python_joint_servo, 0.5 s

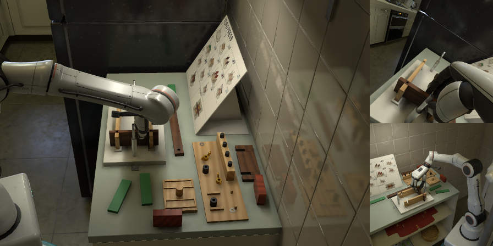R joints 17 13 97 17 96 -129, 561 26 76, -6 16 -99, 30 94 14, 7, tips 23 58 173, 33 86 177, 9 86 177, -14 61 79, -31 59 72. Torso joints 350. Base. Camera 239 -964 950, 34 70 -62, 91 -41 3
arm.servo_j([0.290, 0.227, 1.691, 0.294, 1.672, -2.251])
arm.gripper.move(0.007)
arm.move_thumb(0.023, 0.058, 0.173)
arm.move_index(0.033, 0.086, 0.177)
arm.move_middle(0.009, 0.086, 0.177)
arm.move_ring(-0.014, 0.061, 0.079)
arm.move_little(-0.031, 0.059, 0.072)
torso.move(0.350)
base.move(0.000, 0.000, 0.000)

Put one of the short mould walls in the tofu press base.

arm.servo_j([0.290, 0.228, 1.692, 0.294, 1.671, -2.251])
arm.gripper.move(0.020)
arm.move_thumb(0.023, 0.048, 0.175)
arm.move_index(0.033, 0.093, 0.178)
arm.move_middle(0.009, 0.092, 0.177)
arm.move_ring(-0.014, 0.060, 0.081)
arm.move_little(-0.031, 0.058, 0.074)
